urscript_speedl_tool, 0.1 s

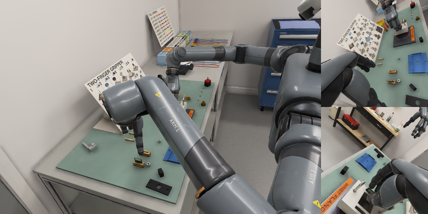R 24 541 833, 0 100 -9, -23 -9 -97, 10, tips 17 34 124, 25 61 125, 6 60 125, -13 42 58. L -109 407 458, 0 100 1, 27 0 -96, 96, tips 17 13 122, 29 -106 123, 6 -107 124, -13 -40 66. Base. Camera 660, -5 55 83, 100 9 0

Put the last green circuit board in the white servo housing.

speedl(in_tool([0.000, 0.000, 0.000, 0.00, 0.00, 0.00]), a=5) # right
rq_move(219) # right
set_thumb([0.000, 0.000, 0.000]) # right
set_index([0.000, 0.000, 0.000]) # right
set_middle([0.000, 0.000, 0.000]) # right
set_ring([0.001, -0.002, 0.015]) # right
speedl(in_tool([0.000, 0.000, 0.000, 0.00, 0.00, 0.00]), a=5) # left
rq_move(0) # left
set_thumb([0.000, 0.000, 0.000]) # left
set_index([0.000, 0.000, 0.000]) # left
set_middle([0.000, 0.000, 0.000]) # left
set_ring([0.000, 0.000, 0.000]) # left
set_base([0.000, 0.000, 0.00])
